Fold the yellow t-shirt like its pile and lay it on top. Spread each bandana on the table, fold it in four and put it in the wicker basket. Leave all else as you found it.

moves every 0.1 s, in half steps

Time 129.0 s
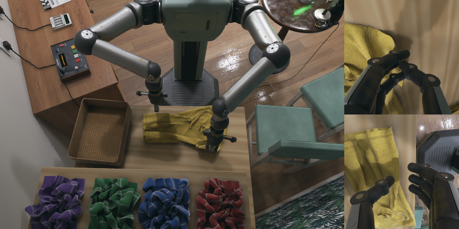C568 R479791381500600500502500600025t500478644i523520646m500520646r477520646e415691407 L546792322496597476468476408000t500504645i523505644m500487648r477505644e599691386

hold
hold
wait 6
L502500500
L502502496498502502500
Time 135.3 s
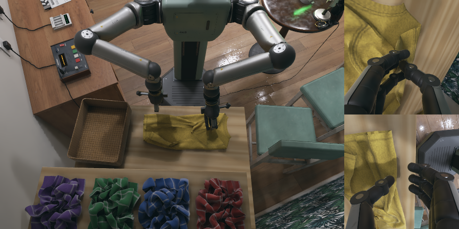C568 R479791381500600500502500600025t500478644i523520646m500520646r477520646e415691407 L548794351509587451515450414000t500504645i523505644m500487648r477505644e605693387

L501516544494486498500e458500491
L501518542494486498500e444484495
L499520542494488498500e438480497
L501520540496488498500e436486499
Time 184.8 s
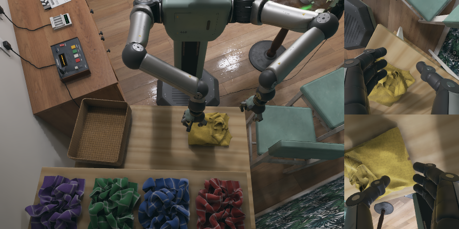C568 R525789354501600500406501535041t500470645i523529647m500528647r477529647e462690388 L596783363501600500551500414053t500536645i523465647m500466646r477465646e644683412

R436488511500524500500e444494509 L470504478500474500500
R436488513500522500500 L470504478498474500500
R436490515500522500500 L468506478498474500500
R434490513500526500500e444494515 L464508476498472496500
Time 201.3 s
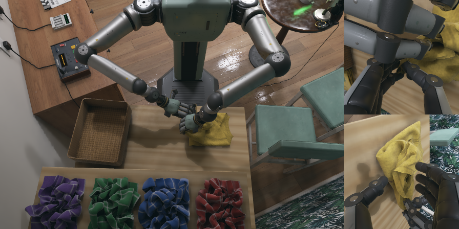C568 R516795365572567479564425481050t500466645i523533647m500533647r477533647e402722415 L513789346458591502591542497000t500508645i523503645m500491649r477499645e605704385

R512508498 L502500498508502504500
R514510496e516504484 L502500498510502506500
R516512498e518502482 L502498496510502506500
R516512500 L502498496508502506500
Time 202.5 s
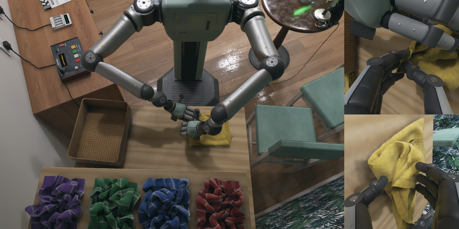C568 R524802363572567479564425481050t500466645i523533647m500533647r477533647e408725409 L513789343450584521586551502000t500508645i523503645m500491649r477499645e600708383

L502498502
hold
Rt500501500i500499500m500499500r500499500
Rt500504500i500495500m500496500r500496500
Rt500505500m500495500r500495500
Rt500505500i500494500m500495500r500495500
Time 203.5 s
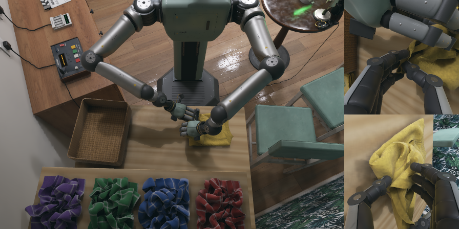C568 R524802363572567479564425481035t500473645i523524647m500526647r477525647e408725409 L513789343450584521586551503000t500508645i523503645m500491649r477499645e601708383

Rt500505500i500494500m500495500r500495500
Rt500505500i500494500m500495500r500495500
Rt500505500i500494500m500495500r500495500
Rt500505500i500494500m500495500r500495500
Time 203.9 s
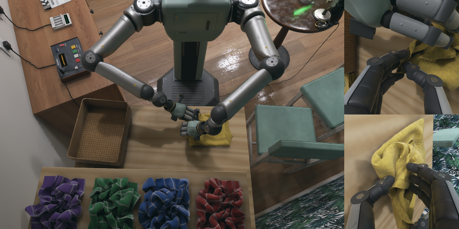C568 R524802363572567479564425481023t500478645i523516647m500519647r477519647e408725409 L513789343450584521586551503000t500508645i523503645m500491649r477499645e601708383

R502498502t500505500i500494500m500495500r500495500
Rt500505500i500494500m500495500r500495500
Rt500505500i500494500m500495500r500495500
Rt500505500i500494500m500495500r500495500
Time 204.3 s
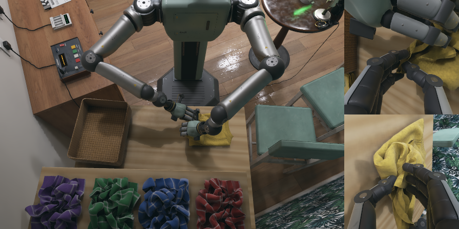C568 R525802363572567479564425481013t500484645i523510647m500514647r477514647e409725409 L513789343450584521586551503000t500508645i523503645m500491649r477499645e601708383

Rt500505500i500494500m500495500r500495500
Rt500505500i500494500m500495500r500494500
R502500502t500505500i500494500m500495500r500494500
Rt500506500m500495500r500494500
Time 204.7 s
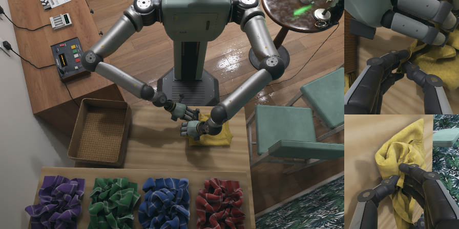C568 R525802363572567479564425481003t500488645i523503647m500509647r477508647e409725409 L513789343450584521586551503000t500508645i523503645m500491649r477499645e601708383

R502498502t500506500m500494500r500494500
Rt500506499i500498499m500493499r500494499
Rt500505499m500492499r500495499
Rt500506498i500498499m500495498r500497499
Rt500509496i500497499m500493497r500497498
Rt500513494i500496498m500491496r500495498
hold
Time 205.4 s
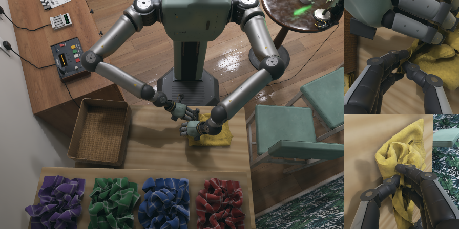C568 R525802363572567479564425481000t500491646i523498646m500509649r477501646e409725409 L513789343450584521586551503000t500508645i523503645m500491649r477499645e601708383

R500494504498500502500 L502494502
R498490506498500504500 L500490500
R496488506498500504500m500490496 L500488498498500498500
R492486506498498506500 L498486498
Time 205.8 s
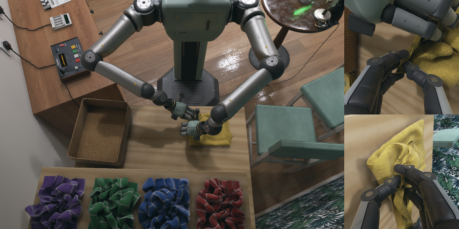C568 R524800364570568479565427482000t500492645i523496645m500509649r477499646e408724409 L513787343450584520586550502000t500508645i523503645m500491649r477499645e600707383

R490482508498498506500 L498484496
R490482508498498508500 L498484496500500498500
R490480508498498508500 L496484498
R490478510498498506500 L494484498498500498500
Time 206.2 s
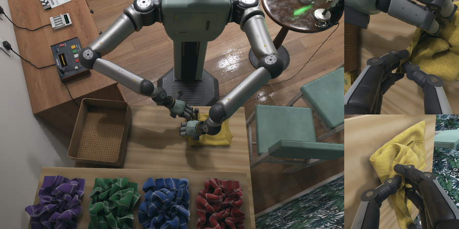C568 R522797365567571479569430484000t500493645i523496645m500510649r477499646e407720409 L512785342451585520587549502000t500508645i523503645m500491649r477499645e598705383

R488478508498498508500 L496482496498500498500
R488478508498498508500 L496482496
R488478508498498508500 L496484498500500498500
R486476508498498508500 L494484498498500496500
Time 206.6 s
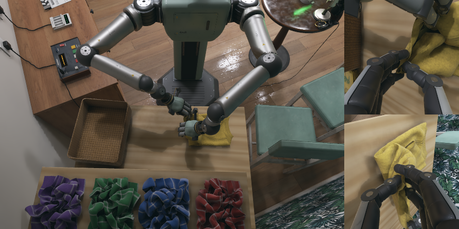C568 R519792366563574478574434486000t500493645i523496645m500510649r477499646e406716410 L511781341453586519588548502000t500508645i523503645m500491649r477499645e595702383

R486476508498498506500e498474502 L494482498e486494498
R486476508498496508500 L494484498e484488500
R486474506496496510500 L494486498500500498500
R484474506496494510500 L492484498
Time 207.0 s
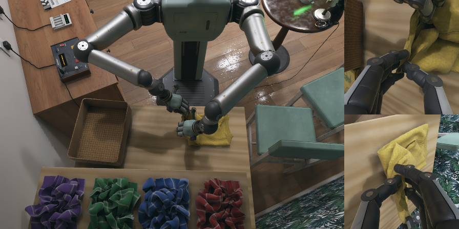C568 R515787368559578478578438489000t500493645i523496645m500510649r477499646e405711411 L509778340454587519589546501000t500508645i523503645m500491649r477499645e592699383

R482474508496494510500 L492484498
R482472508496496510500 L490484498
R482470506496496510500 L490484500498500498500
R480470506496494510500 L490484500
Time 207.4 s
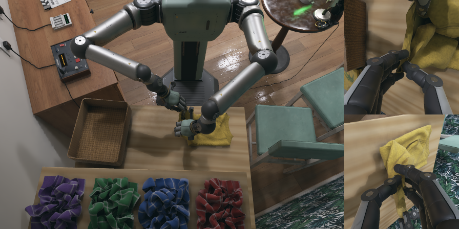C568 R511781369554581478582443494000t500493645i523496645m500510649r477499646e404706413 L506775339455587519589545501000t500508645i523503645m500491649r477499645e589697384

R478470506496494510500 L488486498
R478470508496494510500 L488486498
R478468508496496510500 L488486500498500498500
R480470506496496510500 L488486500
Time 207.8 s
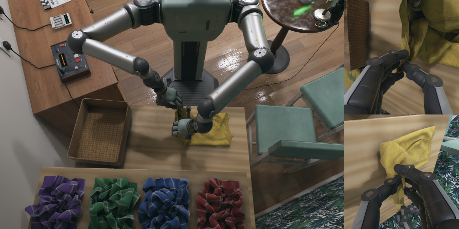C568 R506776369550584478586449499000t500493645i523496645m500510649r477500646e402701416 L504772338456588518589545501000t500508645i523503645m500491649r477499645e586696384

R482474504496496510500 L490488500
R486480504 L494492500
R490484504498498504500 L496494500
R494490504
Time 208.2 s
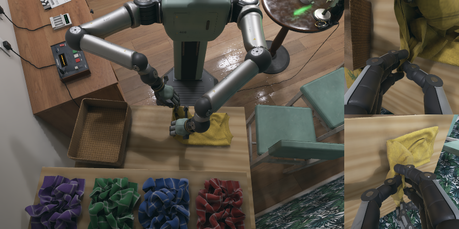C568 R501771370546586478589454502000t500493645i523496645m500510649r477500647e402698418 L501770338456588518590544501000t500508645i523503645m500491649r477499645e583695384

hold
hold
hold
L502498502500500498500
hold
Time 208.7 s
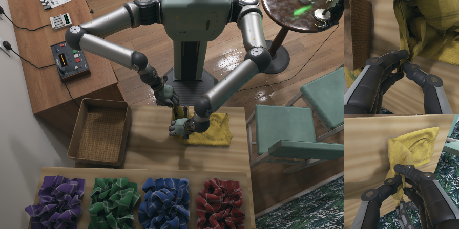C568 R501770370545586478589454503000t500493645i523496645m500510649r477500647e401698418 L501770338456588518590544501000t500508645i523503645m500491649r477499645e582695384

R500498504 L500500502
R496498504 L496502502498498502500
R488500504e490498512 L488502502500498506500
R480502506 L482502500500500506500
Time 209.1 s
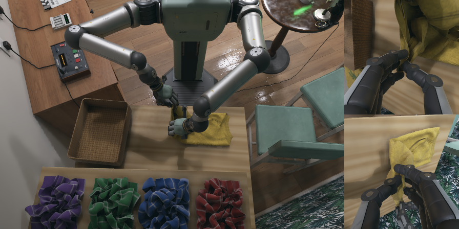C568 R499770370545586478589454503000t500493645i523496645m500510649r477500647e400698420 L499770338455588518589545502000t500508645i523503645m500491649r477499645e582696384

R474504506 L476506502500500508500
R470506506500500498500 L470508502500500510500
R470508506 L472510500498500510500
R470510506498500498500 L470510500498498510500
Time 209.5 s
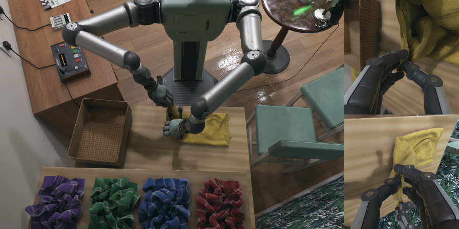C568 R494772371546586478588453503000t500493645i523496645m500510649r477501647e396700425 L493771338451585518587550502000t500508645i523503645m500491649r477499645e580699383

R470510506 L472512502500498510500
R470512504 L472514502500500510500
R472514504500500498500 L472514500500500510500
R472514504 L474516500500498510500
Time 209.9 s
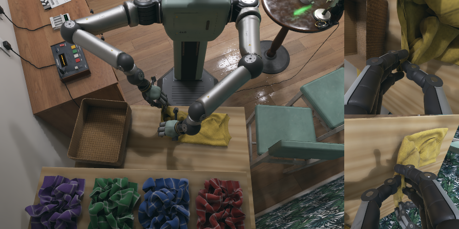C568 R486775371547585477588452504000t500493645i523496645m500510649r477501647e392704431 L486775338444581518583556502000t500508645i523503645m500491649r477499645e578704383

R472514504498500498500 L474516502498498510500
R474516504498500498500 L476516502498498508500
R474518506498502496500 L476520502498498508500
R474522506 L476522502498500508500
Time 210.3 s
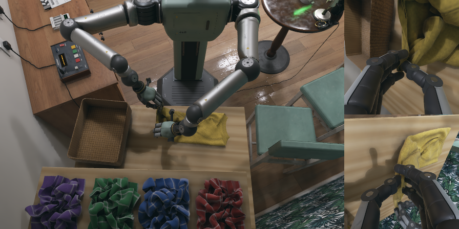C568 R481778371549584476587451504000t500493645i523496645m500510649r477501647e388707438 L480778339440578517579561503000t500508645i523503645m500491649r477499645e576709382

R476526504498500498500 L476526502498500508500
R476526502498500496500 L478528500498498508500
R476530504498500496500 L480530500498498508500
R476530504 L480530502498498508500
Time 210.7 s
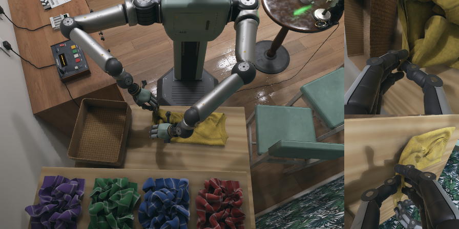C568 R474785372551582475585448505000t500493645i523496645m500510649r477501647e386711443 L474785339435574517575566503000t500508645i523503645m500491649r477499645e574716383

R478530504498500498500 L480530502496498508500
R482528504498500496500 L482530502496498508500
R484526504 L486524502498498508500
R490518502 L492516500
